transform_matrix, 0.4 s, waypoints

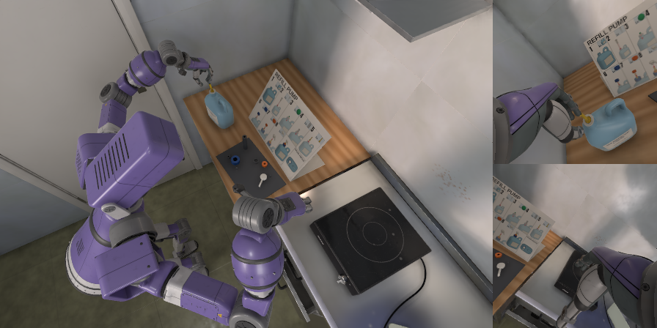R 490 -248 1157, 0 0 -100, 100 0 0, 96, tips 15 -12 123, 21 106 124, 4 106 125, -13 107 122. L 521 463 1037, 0 0 -100, -99 -15 0, 20, tips 15 -29 124, 24 -64 125, 6 -64 125, -10 -40 66. Base. Camera 321 -403 1870, 18 43 -88, 88 -47 -5
right matrix: 0.000 1.000 0.001 0.490 1.000 0.000 0.000 -0.248 0.000 0.001 -1.000 1.157; gripper: 0.096; thumb: 0.015 -0.012 0.123; index: 0.021 0.106 0.124; middle: 0.004 0.106 0.125; ring: -0.013 0.107 0.122
left matrix: 0.146 -0.989 -0.002 0.521 -0.989 -0.146 -0.002 0.463 0.002 0.002 -1.000 1.037; gripper: 0.020; thumb: 0.015 -0.029 0.124; index: 0.024 -0.064 0.125; middle: 0.006 -0.064 0.125; ring: -0.010 -0.040 0.066
base: 0.000 0.000 0.000

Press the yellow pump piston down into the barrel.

left matrix: 0.146 -0.989 0.001 0.524 -0.989 -0.146 -0.002 0.464 0.002 -0.001 -1.000 1.024; middle: 0.006 -0.065 0.125
